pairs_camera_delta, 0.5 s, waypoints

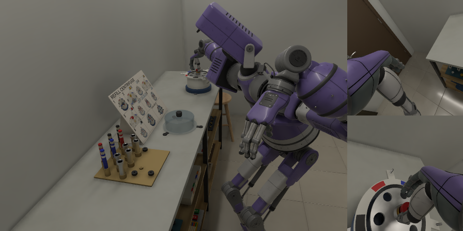R 157 -339 1918, 8 89 45, -55 -34 76, 43, tips 9 13 124, 23 72 125, 6 72 126, -10 40 66. L 221 70 692, 7 89 45, 75 -35 56, 96, tips 15 12 123, 21 -106 124, 4 -106 125, -13 -107 122. Base. Camera 731, -7 -89 -45

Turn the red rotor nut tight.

R: position x=+36 y=-10 z=+15 rotation rx=+0.0 ry=+0.1 rz=+0.2 grip=-9 thumb thumb_x=+7 thumb_y=+9 thumb_z=+0 index index_x=+0 index_y=+0 index_z=+0 middle middle_x=+0 middle_y=+0 middle_z=+0 ring ring_x=+0 ring_y=+0 ring_z=+0 | L: position x=-2 y=+0 z=+0 rotation rx=+0.0 ry=+0.0 rz=-0.1 | base forward=+0 left=+0 turn_left=+0.0
